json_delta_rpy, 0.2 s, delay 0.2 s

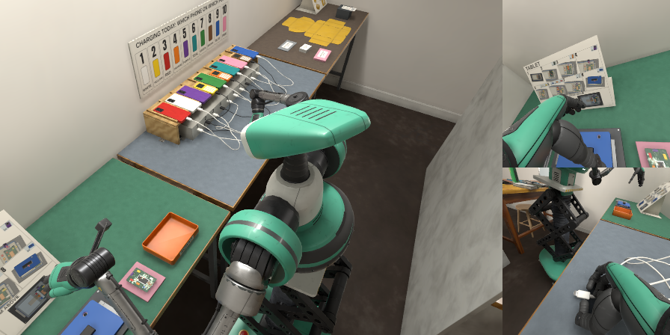R 350 -538 -4, -43 -2 -90, -3 100 -1, 10, tips 18 29 106, 18 65 107, 6 44 74, -10 40 66, -21 39 60. L 436 429 203, 7 -16 -98, -91 -42 0, 96, tips 15 12 123, 21 -106 124, 4 -106 125, -13 -107 122, -28 -104 102. Base. Camera -68 575 1014, 27 -64 -72, -89 -45 6

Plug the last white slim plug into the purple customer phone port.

{"right": {"position": {"x": -1.1, "y": -0.4, "z": 2.3}, "rotation": {"roll": 0.1, "pitch": -0.1, "yaw": 4.6}, "grip": 0.03, "thumb": {"thumb_x": 0.0, "thumb_y": 1.1, "thumb_z": 0.0}, "index": {"index_x": 1.0, "index_y": -2.6, "index_z": -0.7}}}
